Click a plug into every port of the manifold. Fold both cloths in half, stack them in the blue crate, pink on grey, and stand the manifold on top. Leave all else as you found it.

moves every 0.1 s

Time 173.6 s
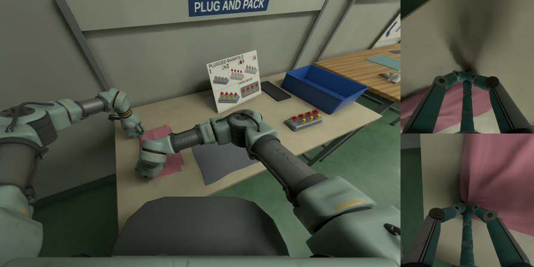C548 R441645320462591514592539495001t500487647i505503648m494503649e532574320 L413645379501599511456491589000t500505647i506496646m489494647e393563308 E500548

hold
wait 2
L501498499
hold
R501499500
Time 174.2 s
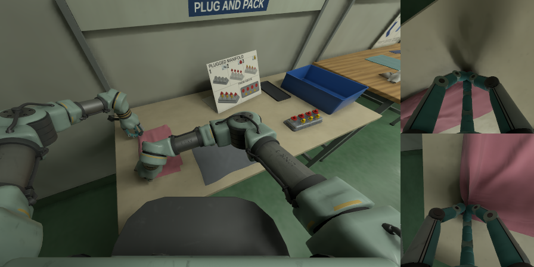C548 R440646319461591515591540495001t500487647i505503648m494503649e531576319 L412646378501599511457491590000t500505647i506496646m489494647e393563308 E500548

R501499500501500501500
R501499500
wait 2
Rt500514493i485491489m518489487
R501498499t500504496i497498494m505497493
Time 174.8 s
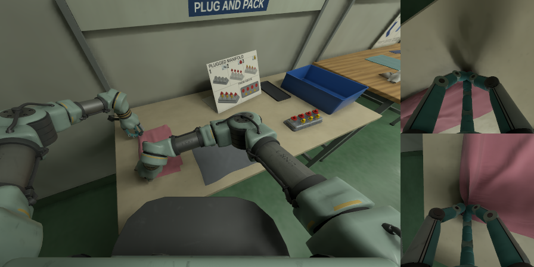C548 R440646320460590515591541495001t500487648i505503648m494503649e532576319 L412646378501599511457491590000t500505647i506496646m489494647e393563308 E500548

Rt500492498i511507498m490506497
Rt500488499i517509499m484509498
Rt500487501i518510501m482510500
Rt500493501i510506501m489506501
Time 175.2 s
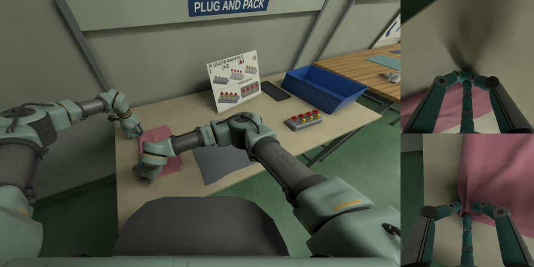C548 R440646320460590515591541495027t500477646i518510646m482510646e532576319 L412646378501599511457491590000t500505647i506496646m489494647e393563308 E500548

Rm496502501
hold
Rt500501500
hold
R501498499
hold
R498494497
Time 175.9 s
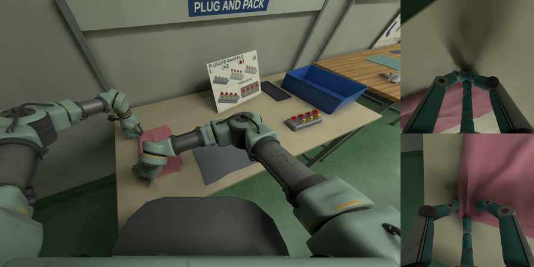C548 R440645320460590515591541495034t500475647i522513646m478512647e532576319 L412646378501599511457491590000t500505647i506496646m489494647e393563308 E500548

R494488493
R496478492499501499500
R505468494499502498500
R516468501498505496500
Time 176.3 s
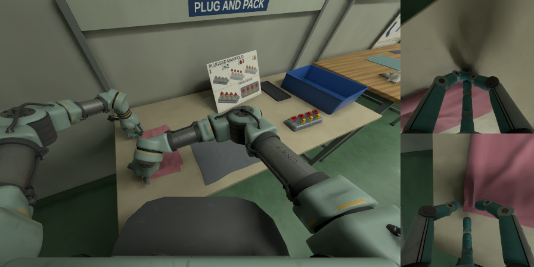C548 R440637318462591515592539494034t500475647i522513646m478512647e530571320 L412646378501599511457491590000t500505647i506496646m489494647e393563308 E500548

R523478508495509494500
R524488515493513491500
R524493517493515490500
R524494518493515490500
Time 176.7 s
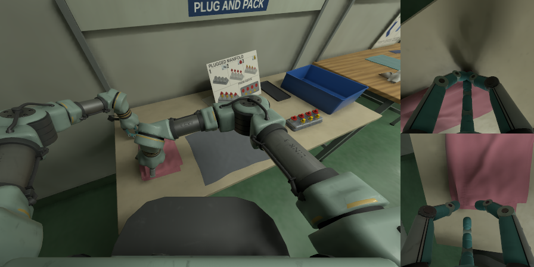C548 R449633323474596513593528475034t500475647i522513646m478512647e533564322 L412646378501599511457491590000t500505647i506496646m489494647e392563308 E500548

R526496518493515490500
R530498520493515490500
R534502521493515490500
R538505523493514490500
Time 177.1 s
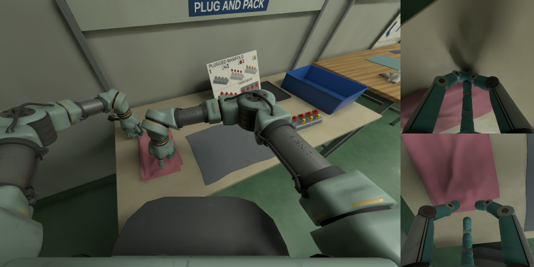C548 R461633331489599507589513456034t500475647i522513646m478512647e536561323 L412646378501599511457491590000t500505647i506496646m489494647e393563308 E500548

R541509525493514491500
R539510523494512492500
R533509518496509494500
R522506510498505496500
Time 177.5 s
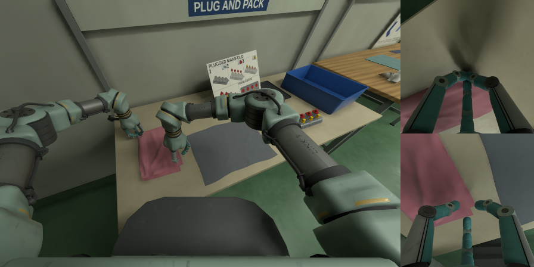C548 R474637339499600500582501443034t500475647i522513646m478512647e541561324 L412646378501599511457491590000t500505647i506496646m489494647e392563307 E500548

R512503504
R504500500500501499500
hold
hold
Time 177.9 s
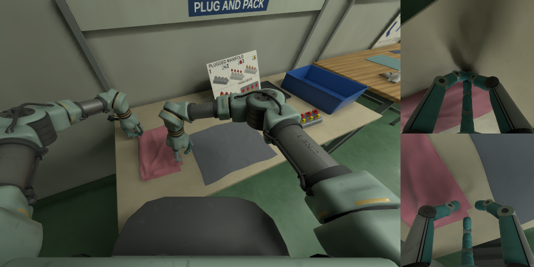C548 R476638340500600500581500442034t500475647i522513646m478512647e542561324 L412646378501599511457491590000t500505647i506496646m489494647e392563307 E500548

hold
R502506501500503500500
R503514502500505500500
R503519502500506501500
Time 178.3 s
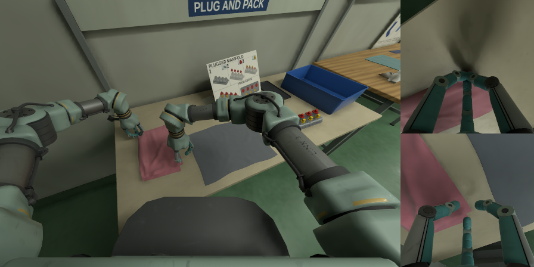C548 R476640340501600500579499439034t500475647i522513646m478512647e542563324 L412646378501599511457491590000t500505647i506496646m489494647e392563308 E500548

R502518502500505501500
R502516501
R501513499
R501508498
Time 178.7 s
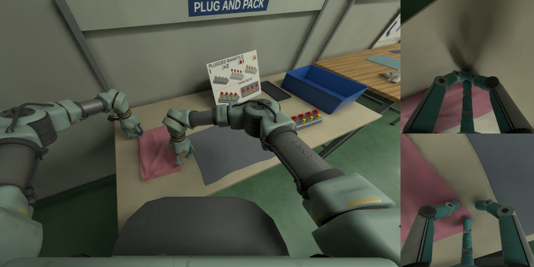C548 R476647341500600500576500436034t500475646i522513646m478512647e542568323 L412646378501599511457491590000t500505647i506496646m489494647e392563307 E500548

hold
Rt500499500
R502500499500501500500
hold
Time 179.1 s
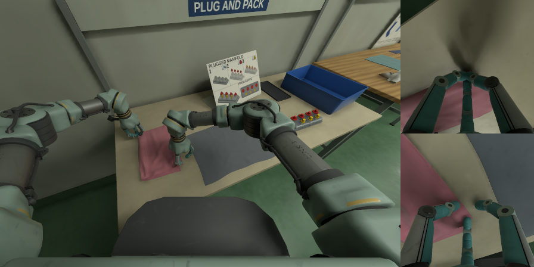C548 R476647341500600500576500435034t500475646i522513646m478512647e542568323 L412646378501599511457491590000t500505647i506496646m489494647e392563308 E500548

hold
Rt500500501m501499500
Rt500504501i497498501m504498500
R501500499
Rt500505500i496498500m504498500
Rt500506500i495497500m504497500
